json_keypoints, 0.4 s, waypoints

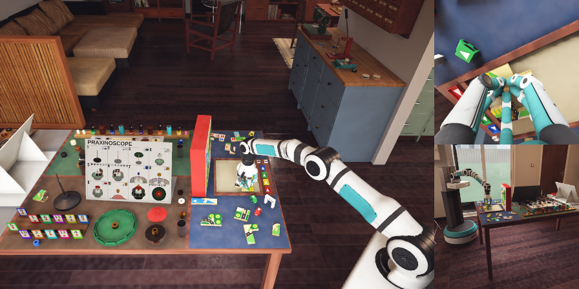R 768 -150 812, 0 -1 -100, 82 -57 0, 12, tips 0 -14 146, 13 -4 146, 8 11 146, -9 12 146, -13 -4 146. Base. Camera 156 749 1880, 54 -59 -60, -73 -68 2
{"arm": {"points": [768.0, -148.8, 931.5, 754.6, -141.1, 811.5, 780.8, -159.4, 811.6], "thumb": [0.0, -13.6, 146.2], "index": [12.8, -4.1, 146.2], "middle": [8.3, 11.2, 146.2], "ring": [-8.6, 11.5, 146.4], "little": [-13.2, -4.2, 146.5]}, "base": [0.0, 0.0, 0.000]}

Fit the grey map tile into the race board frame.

{"arm": {"points": [768.0, -148.9, 938.0, 752.8, -140.1, 817.9, 782.3, -160.7, 818.1], "thumb": [0.0, -16.5, 146.0], "index": [14.8, -4.8, 146.5], "middle": [9.6, 12.6, 146.5], "ring": [-9.1, 12.8, 146.6], "little": [-15.3, -5.3, 146.4]}, "base": [0.0, 0.2, 0.000]}
